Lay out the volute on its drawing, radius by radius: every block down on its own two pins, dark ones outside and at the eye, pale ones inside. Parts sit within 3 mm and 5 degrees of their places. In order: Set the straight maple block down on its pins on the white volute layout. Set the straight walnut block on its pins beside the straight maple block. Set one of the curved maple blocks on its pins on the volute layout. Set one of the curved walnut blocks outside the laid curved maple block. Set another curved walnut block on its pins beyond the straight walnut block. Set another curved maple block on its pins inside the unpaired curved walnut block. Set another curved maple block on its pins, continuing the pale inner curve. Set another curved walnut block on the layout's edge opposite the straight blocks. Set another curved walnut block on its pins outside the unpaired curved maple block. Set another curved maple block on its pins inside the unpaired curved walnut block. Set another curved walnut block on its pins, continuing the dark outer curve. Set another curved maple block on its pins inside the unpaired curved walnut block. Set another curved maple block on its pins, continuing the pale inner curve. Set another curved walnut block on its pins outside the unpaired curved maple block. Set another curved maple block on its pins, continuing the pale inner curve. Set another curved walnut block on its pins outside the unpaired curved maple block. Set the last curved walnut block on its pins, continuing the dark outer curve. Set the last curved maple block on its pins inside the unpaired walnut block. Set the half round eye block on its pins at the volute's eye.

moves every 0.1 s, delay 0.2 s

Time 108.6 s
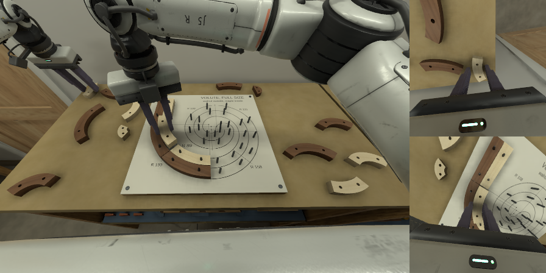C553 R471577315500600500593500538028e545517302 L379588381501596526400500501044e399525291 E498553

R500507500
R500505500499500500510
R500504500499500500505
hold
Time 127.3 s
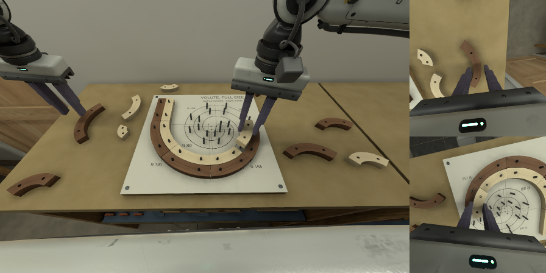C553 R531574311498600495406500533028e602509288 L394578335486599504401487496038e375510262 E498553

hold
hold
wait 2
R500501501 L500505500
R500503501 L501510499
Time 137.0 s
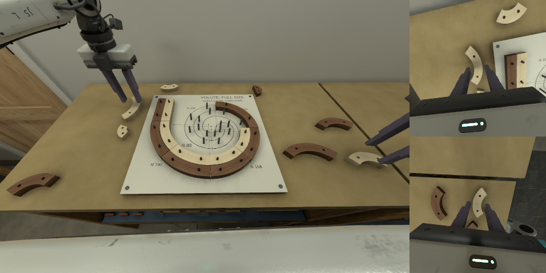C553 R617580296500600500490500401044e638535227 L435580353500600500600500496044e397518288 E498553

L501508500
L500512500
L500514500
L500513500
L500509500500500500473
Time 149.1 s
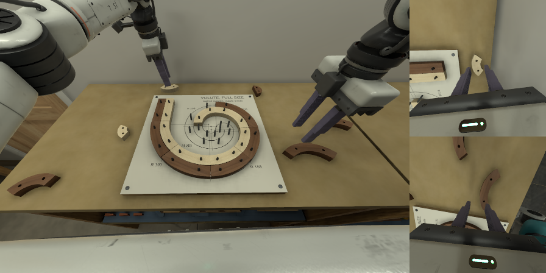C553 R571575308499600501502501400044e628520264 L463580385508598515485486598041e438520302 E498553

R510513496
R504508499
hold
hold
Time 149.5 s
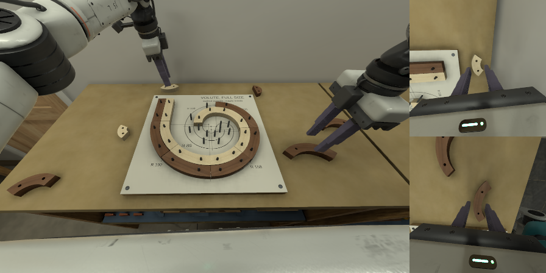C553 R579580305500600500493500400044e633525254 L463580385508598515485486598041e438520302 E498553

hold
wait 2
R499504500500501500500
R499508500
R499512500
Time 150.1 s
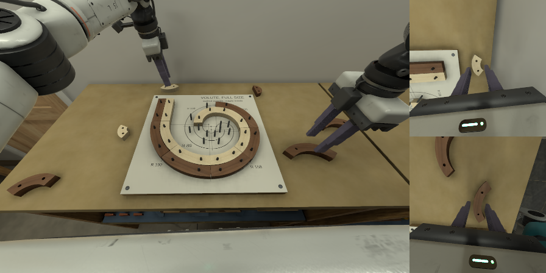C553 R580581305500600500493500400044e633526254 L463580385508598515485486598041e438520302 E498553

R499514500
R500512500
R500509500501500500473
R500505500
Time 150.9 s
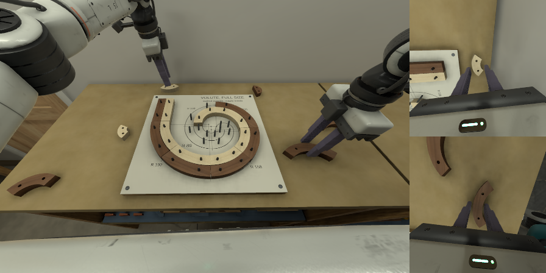C553 R579588305500600500492500400030e633528253 L463580385508598515485486598041e438520302 E498553

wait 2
R500499500
R500494500
R500487500
R499474501
R496464502500499500500
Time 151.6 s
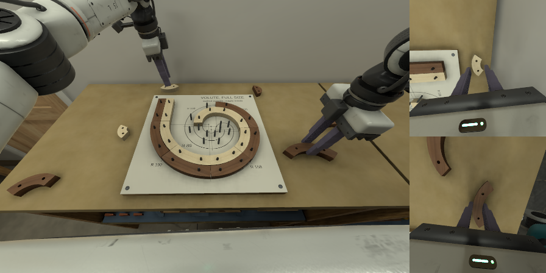C553 R579587305500600500492500400029e633527253 L463580385508598515485486598041e438520302 E498553

R488467505500496500500e492483514
R477478510499493500500
R463489516499490500500
R451497521500486500500
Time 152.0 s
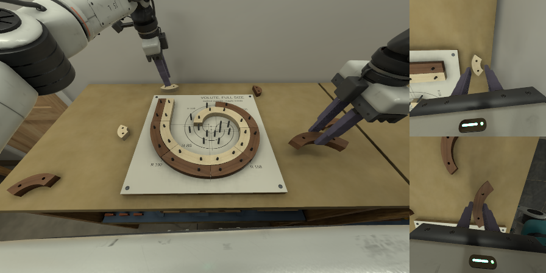C553 R577574306500600501495501400029e631523257 L463580385508598515485486598041e438520302 E498553

R445500524501484500500
R442500526501483501500
R441500526501483501500e454489541
R441500526501483501500e451489536
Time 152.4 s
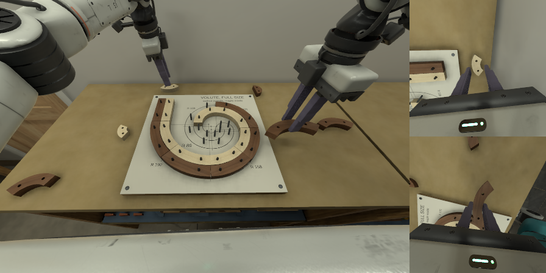C553 R557571315501600500515499401029e619516275 L463580385508598516485486598041e438520302 E498553

R442500526501483501500
R442500527501483501500
R441500527501483501500
R442500526501483501500
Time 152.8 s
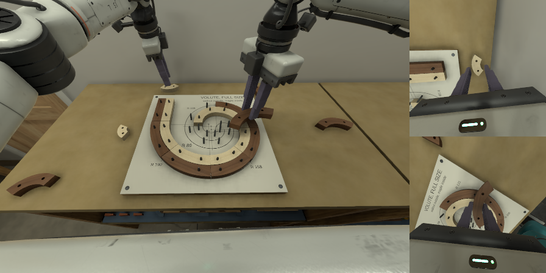C553 R531571327500600499540499408029e597512293 L463579385508598516485486598041e438520302 E498553

R447501524501484500500
R453503522501486500500
R465505517501490501500
R479507511501494501500
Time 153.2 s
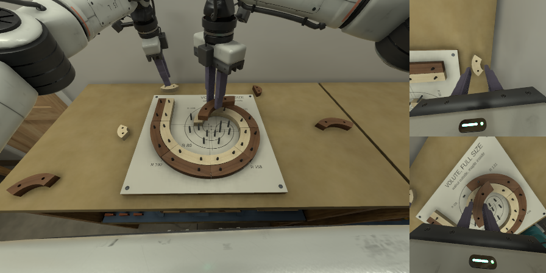C553 R506571338501600499562499422029e571513302 L463580385508598515485486598041e438520302 E498553

R491506506501497501500
R497504503
hold
hold
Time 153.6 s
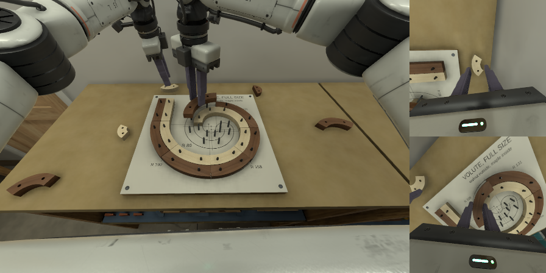C553 R495574343500600499570500429029e558515303 L463580385508598515485486598041e438520302 E498553

hold
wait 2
R501502500501499499500
R501504500501499498500
R501505500
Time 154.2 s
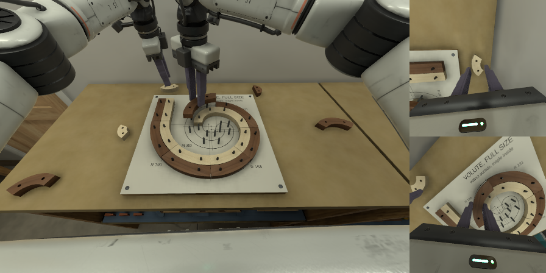C553 R495574343500600500570500429029e558515303 L463580385508598515485486598041e438520302 E498553

R500506500 L500501500
R500507500 L500505500
R500508500 L501510500
R500508500 L500514500
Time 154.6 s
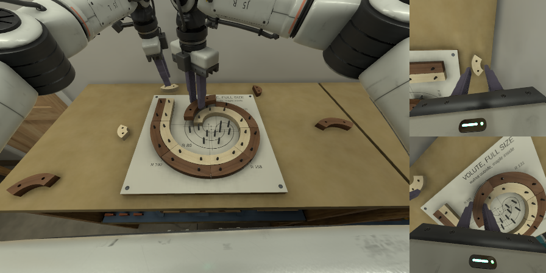C553 R495577343501600501571499430029e558516304 L463580385508598516485486598041e438520302 E498553

R500508500 L500515500
R501507500 L500514500
R501505500500500500510 L500511500500500499478
R501503500500500500505 L500506500
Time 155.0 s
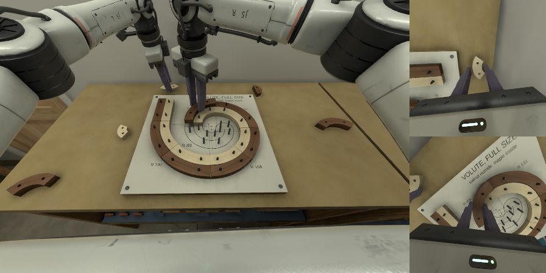C553 R495580343501600501571499429029e558518304 L463586384508598515485486598041e436523302 E498553

L500502500
hold
hold
hold
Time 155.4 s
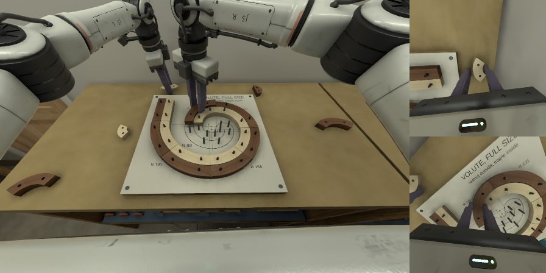C553 R495581343501600501571500429035e559518304 L463588384509598515485486598032e435524302 E498553

hold
R499496500
R500490500
R500484500 L500496500
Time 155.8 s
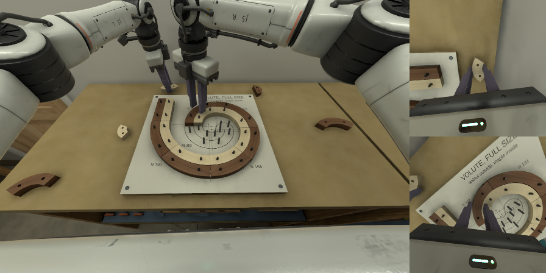C553 R495581343501600501571499429034e559518304 L463588384509598515485486598031e435524302 E498553

R502481500500501500510 L501488500
R509487499500502500500 L501473499
R519494499500503500500 L502462497500501500500
R534499498500506500500 L507466489499505501500
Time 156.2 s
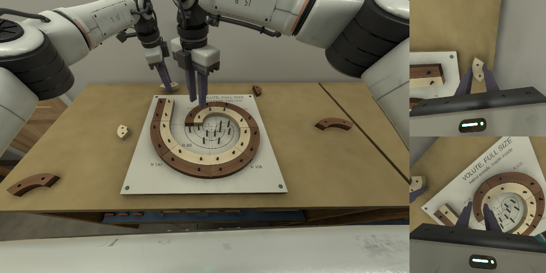C553 R496574343501600501570500429034e558515303 L463584384509598515485486598031e435523302 E498553

R547500496500509500500 L511477480499508501500
R554500495500511500500e551497491 L516489469500512500500
R556500495499511500500e550497487 L521496461500516499500
R559500495499512500500 L525499454499519499500
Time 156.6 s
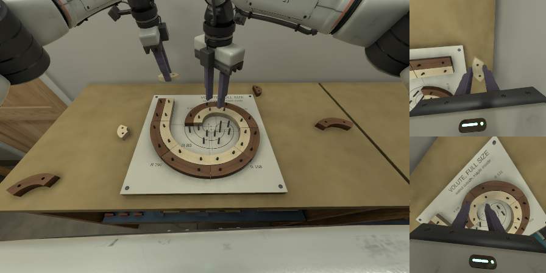C553 R512574341501600501562500422044e572514302 L467572378509599515494486599031e433515300 E498553

R563500495499512500500 L529501449499521500500
R565501494499512500500 L531501447499522500500
R565500494500513500500 L531500446499523500500e488493493
R565500495500513500500 L530500447499523500500e493493495
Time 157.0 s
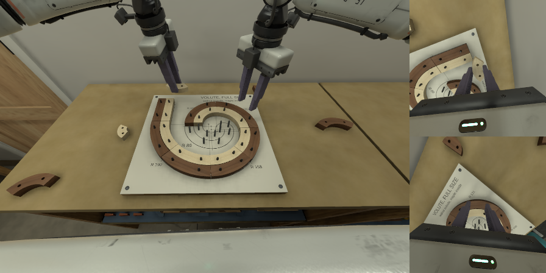C553 R539574339500600500547500412044e596515294 L478571357513598512523485596031e417511296 E498553

R565500495499512499500 L530500447499522499500e497495497
R565500495499512499500 L529501450499521499500
R564500495500513500500 L526502454499520500500
R565500494500513500500 L521505464499515500500
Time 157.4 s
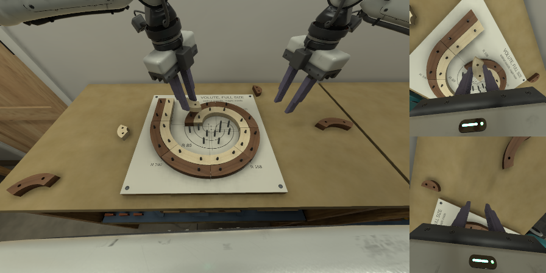C553 R568574336500600500529500404044e615518281 L491571333516598507554485583031e413507294 E498553

R565500495500513499500e521503470 L514508476499510500500
R561502496500512499500e516503475 L507507488499505500500
R555504495500510500500 L503504496499502500500
R543510496499508499500 L501503499
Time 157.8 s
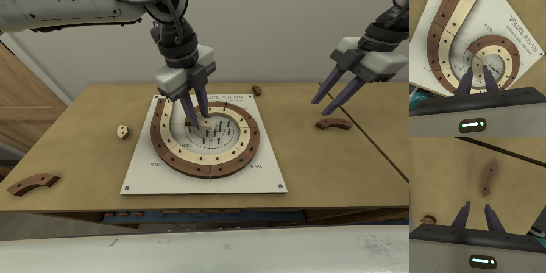C553 R597574333500600501509501400044e626521267 L498574319517599503570486570031e415508294 E498553

R528515498499506499500 L500501500
R514514499500503499500
R506509500
R501504500
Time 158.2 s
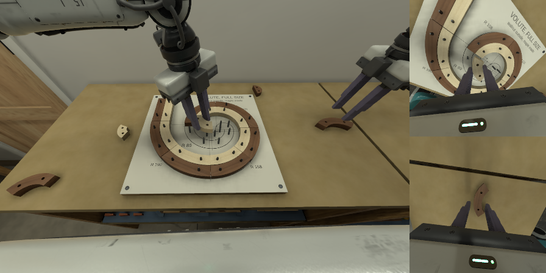C553 R614579332499600500498500400044e630524260 L499574319517599502570486570031e416508295 E498553

hold
hold
hold
hold
R499504501 L500501500499502500500
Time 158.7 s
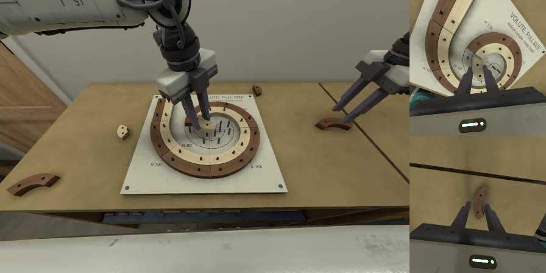C553 R615580331500600500498500400044e631525259 L499574319517599502570486570031e416508295 E498553

R498508501 L501502501499504501500
R498512501 L501502501
R499514500 L500502500
R500512500 L500504500
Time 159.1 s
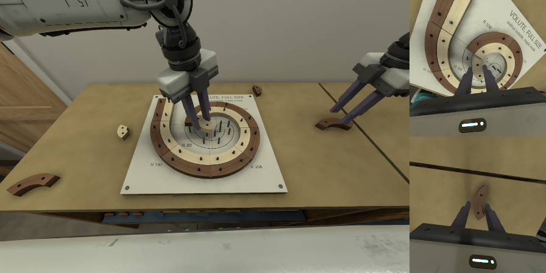C553 R614583332500600500498500400044e631525259 L499575319516599501573488568031e417509295 E498553

R500508500500500501473 L500505500
R500505500 L500506500
R500503500 L500508500
L500512500
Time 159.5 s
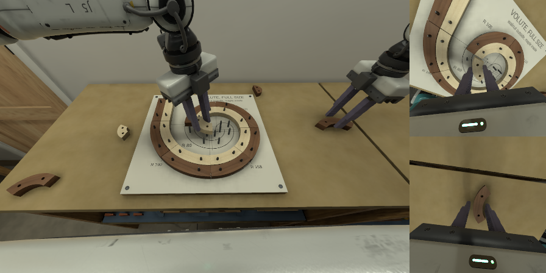C553 R614587332499600500498500400044e631527259 L499577319516599501573488567031e417509295 E498553

L500514500
L500512501
L500508501500500500510
L500504501500500500506
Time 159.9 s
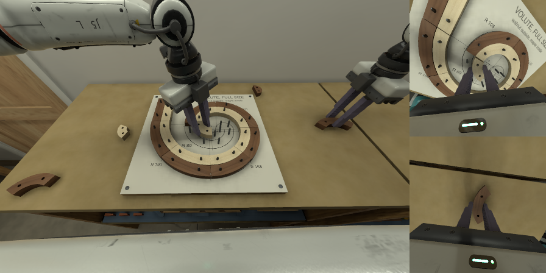C553 R614588332499600500498500400029e631527259 L499582319516599501573488567031e417512296 E498553

R500499500 L500502500
R500495500
R500487500 L500501500
R499474500
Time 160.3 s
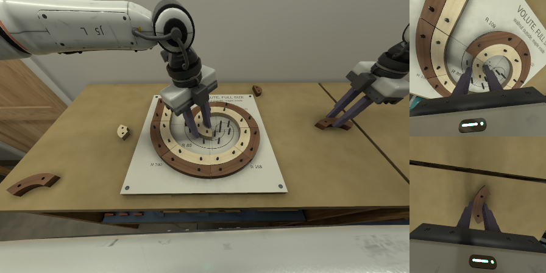C553 R614588332499600500498500400029e631527259 L499584319516599501573488567039e416513297 E498553

R496464499500498500500 L500499500
R486467498500492499500 L500494500
R475477496500486499500 L500487500
R460488493500478500500e495493508 L499478500
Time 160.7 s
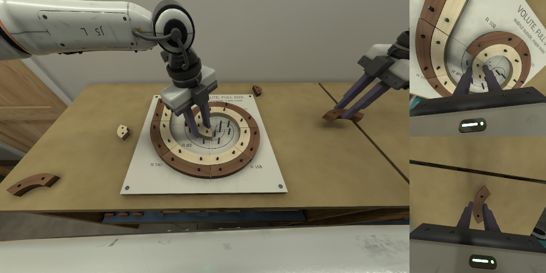C553 R612575332499600500501500400029e630524260 L499583319516599501573488568037e416513297 E498553

R448496492500470501500e494492509 L498473499500500500508
R441500490500466500500 L492481497499498500500
R437500490499465500500 L483493494499495501500
R436500490499464501500 L469499489499490501500e474495487
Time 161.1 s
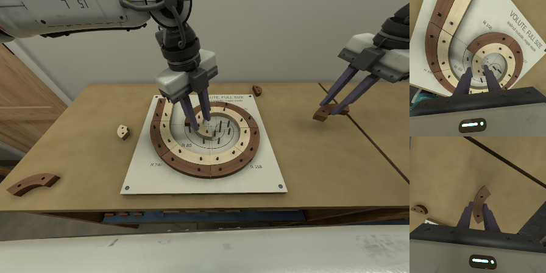C553 R593571329500600501538500407029e628521263 L498574319516599501572488568037e416509295 E498553

R436500490500464501500 L456500485498486502500e462495480
R436500489500464501500 L447500481497484502500e456498474
R436500490499464501500 L443500479497483502500
R436500490499464501500 L441500479497482503500
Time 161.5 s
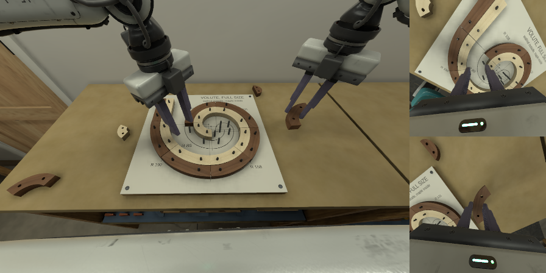C553 R565571325500600500581500442029e621518274 L482573314514599501560491579045e405507290 E498553

R436500490500464500500e462491530 L440500479497481503500
R437500490501465500500e458491528 L440500478497481503500
R437499490500465501500e455495526 L440500478497482503500
R437500490500464501500e451497524 L440500479498482503500
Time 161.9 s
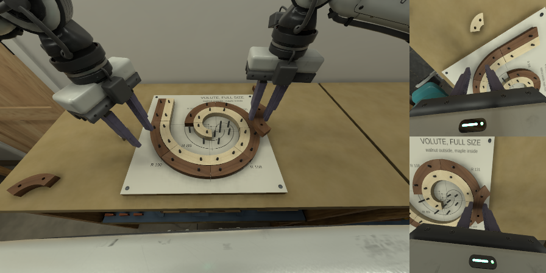C553 R536571320501600500600499494029e606515288 L456573305511599501535495593045e384510274 E498553

R438500490500465501500e449498520 L440500479498481503500
R442501490500467501500e450501516 L440501479498481504500
R449503492500471501500e455502511 L440501479498482504500
R463505494501479501500 L440499479498482503500
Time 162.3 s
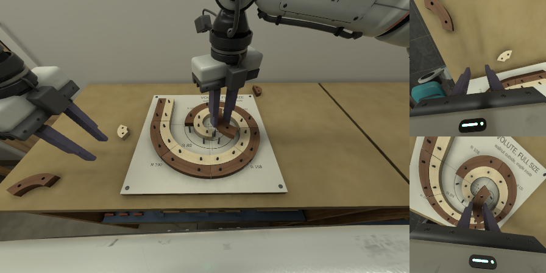C553 R508571316500600500589500547029e584513299 L430573296507600501508498600045e368518252 E498553

R476507496501487501500 L440500479498482503500
R489506499500493501500 L444502481499483504500
R497504500 L450506483499485504500
R500502500500500500500 L463512487499489503500
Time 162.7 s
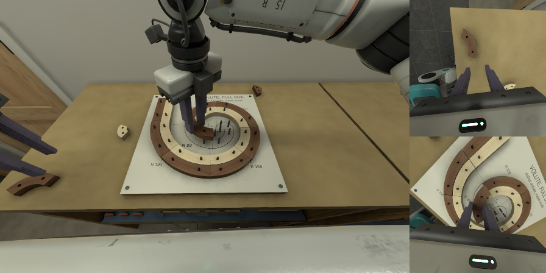C553 R494573314500600500571500570029e568514303 L404573287504600501480500598045e362530230 E498553

L476516492499493502500
L487514497499496502500
L495508500
L499503500
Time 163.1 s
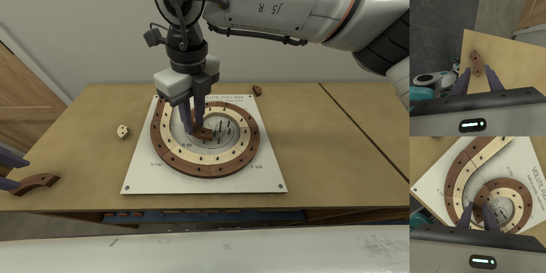C553 R493574314500600500571500571029e568514303 L390579282501600500466500594045e362538218 E498553

L500501500
hold
hold
hold
R500501499500499500500 L500504500
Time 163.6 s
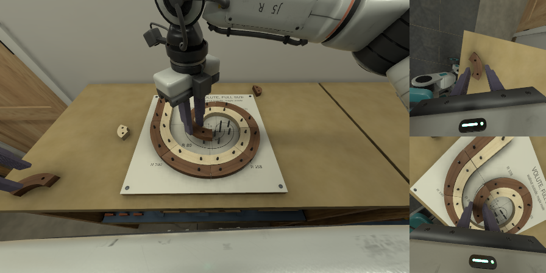C553 R493574314500600500571500571029e567514303 L389580282500600500465500594045e363539217 E498553

R501503499499498500500 L501509501
R501504499 L501512501501500499500e501506495
R500505500 L501514501e501507494
R500507500 L500512500e501504495
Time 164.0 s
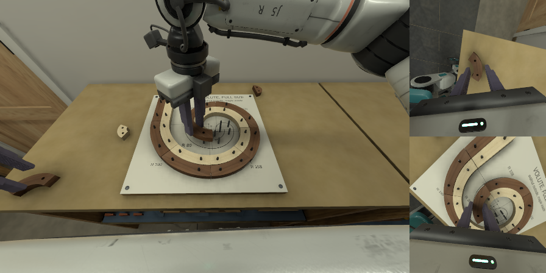C553 R494575314500600499570501572029e568515303 L389583282500600500465500594045e363539216 E498553

R500508500 L500509500500500500473e501502499
R500509500 L500505500
R500509500 L500503500
R500507500
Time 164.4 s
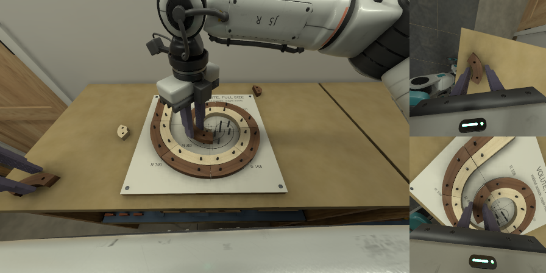C553 R494578314500600499570501572029e568516303 L389588282500600500465500594045e363541215 E498553

R500505500500500500510
R500503500500500500506
R500502500
hold
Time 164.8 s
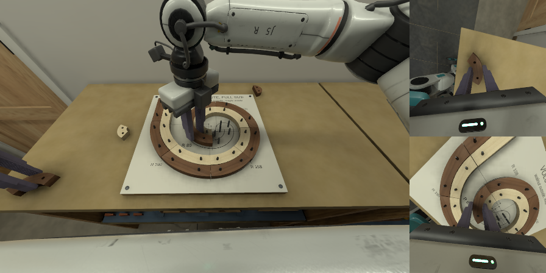C553 R494581313500600499570501572029e568518304 L389588282500600501465500594029e363541214 E498553

L500499500
L500495500
R500499500 L500487500
R500495500 L501474500
